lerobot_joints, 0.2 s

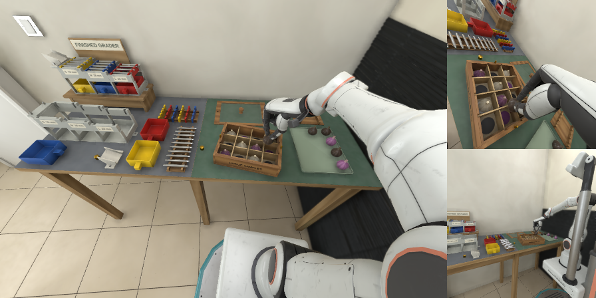R joints 9 -14 123 25 56 -85, 512 57 141, 5 3 -100, 77 64 6, 0, tips 21 51 177, 23 79 178, 9 64 90, -15 60 80, -31 60 72. Torso joints 373. Base. Camera 16 169 614, 63 10 -77, 16 -99 0
{"j1.pos": 8.7, "j2.pos": -13.8, "j3.pos": 123.5, "j4.pos": 25.3, "j5.pos": 56.2, "j6.pos": -85.2, "grip.pos": 0, "thumb_x.pos": 21.2, "thumb_y.pos": 51.4, "thumb_z.pos": 176.6, "index_x.pos": 22.8, "index_y.pos": 78.8, "index_z.pos": 178.5, "middle_x.pos": 9.3, "middle_y.pos": 64.1, "middle_z.pos": 89.6, "ring_x.pos": -14.5, "ring_y.pos": 60.1, "ring_z.pos": 79.8, "little_x.pos": -31.2, "little_y.pos": 59.8, "little_z.pos": 72.2, "t1.pos": 372.6, "forward.pos": 0.0, "left.pos": 0.0, "turn_left.pos": 0.0}

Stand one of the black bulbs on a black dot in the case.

{"j1.pos": -1.7, "j2.pos": -13.7, "j3.pos": 123.9, "j4.pos": 25.8, "j5.pos": 48.1, "j6.pos": -73.6, "grip.pos": 0, "thumb_x.pos": 22.3, "thumb_y.pos": 64.6, "thumb_z.pos": 172.5, "index_x.pos": 24.9, "index_y.pos": 65.3, "index_z.pos": 173.8, "middle_x.pos": 9.2, "middle_y.pos": 64.1, "middle_z.pos": 89.5, "ring_x.pos": -14.8, "ring_y.pos": 60.5, "ring_z.pos": 79.6, "little_x.pos": -30.6, "little_y.pos": 59.8, "little_z.pos": 72.0, "t1.pos": 372.6, "forward.pos": -0.1, "left.pos": 0.0, "turn_left.pos": 0.0}
